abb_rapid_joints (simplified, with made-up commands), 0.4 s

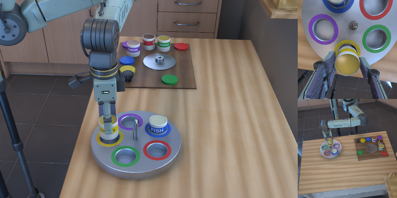R joints -10 105 84 117 -106 -88 -105, 497 -327 86, 0 0 -100, -5 -100 0, 49. Torso joints 618. Camera 478 -1017 659, 15 79 -59, 98 -17 1
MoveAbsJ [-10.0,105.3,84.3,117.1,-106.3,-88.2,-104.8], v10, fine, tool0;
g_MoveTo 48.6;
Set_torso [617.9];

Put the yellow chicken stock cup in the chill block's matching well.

MoveAbsJ [-10.1,104.7,84.9,117.3,-105.5,-87.7,-104.8], v10, fine, tool0;
g_MoveTo 44.7;
